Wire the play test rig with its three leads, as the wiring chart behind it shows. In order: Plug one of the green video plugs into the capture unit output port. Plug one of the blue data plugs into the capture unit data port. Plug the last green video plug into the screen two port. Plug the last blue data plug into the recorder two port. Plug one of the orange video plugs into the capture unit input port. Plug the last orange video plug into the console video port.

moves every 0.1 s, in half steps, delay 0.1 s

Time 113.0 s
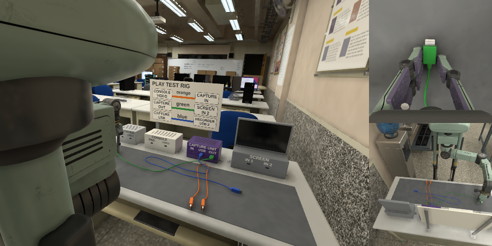C517 R413608455500600500566500575023e381556371

R499486502
R500470500
R500462500
R500472500e503482503
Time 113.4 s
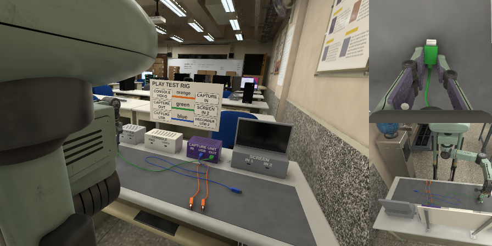C517 R413605455500600500566500575019e381555371

Re502486501
hold
hold
R500498500
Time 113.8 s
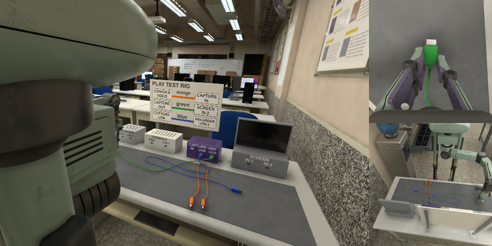C517 R413602455500600500566500575019e381552371

R500494500
R500478500
R500462500
R500454500
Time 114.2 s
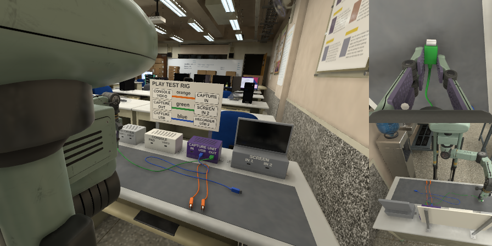C517 R413598455500600500566500575019e382550371

R500456500
R500466500
R500480500
hold
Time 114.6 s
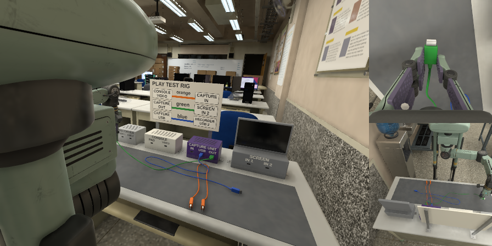C517 R413590455500600500566500575019e382547372

R500498500
hold
R500500500
B501499500
B506494500
B514486500
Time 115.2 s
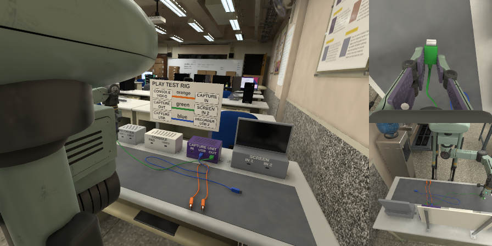C517 R413589455500600500566500575019e384547372

B520481500
B519483500
B510491500
hold
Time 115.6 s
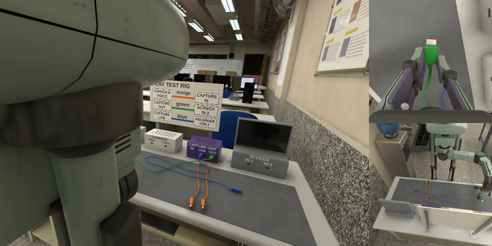C517 R423590460500600500566500575019e393547377

hold
hold
hold
hold
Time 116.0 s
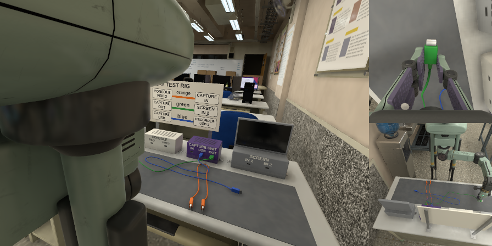C517 R422589460500600500566500575019e392547376

R505500498502502501500
R517500495506504502500
R541500487512508502500
R567500480519512505500
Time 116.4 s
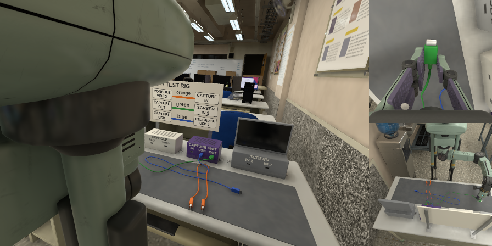C517 R424589459499600502567499574019e392547376

R591500472526518505500e486500480
R608500467528522504500e490500486
R616498464526522503500e497502497
R620500463521524501500e507500511
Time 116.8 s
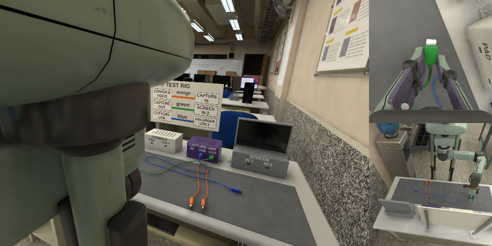C517 R443589453496598521576489564019e389548372

R618500463511524498500e521500529
R621500460505524498500e532498541
R618500463501524498500e541492549
R618500463497524497500e550492555
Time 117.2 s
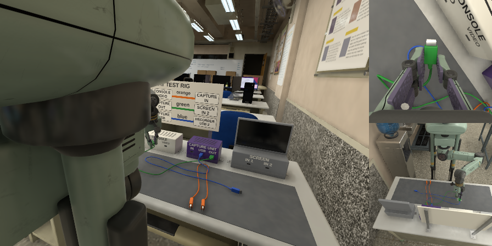C517 R469589445501595532586483548019e393547378

R616500462497524497500e555492554
R619500461499524497500e562496557
R619500461499524497500e569492555
R621500461499524497500e574494555
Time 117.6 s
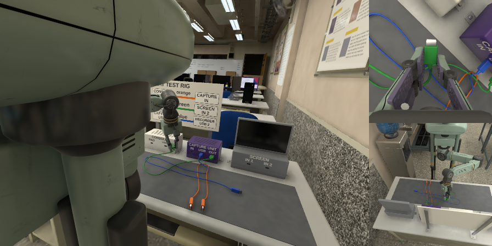C517 R495589436508595530593482532019e405545390

R619500461500524496500e578494550
R621500460500524496500
R619500461501524496500
R616500462501524496500e591498538
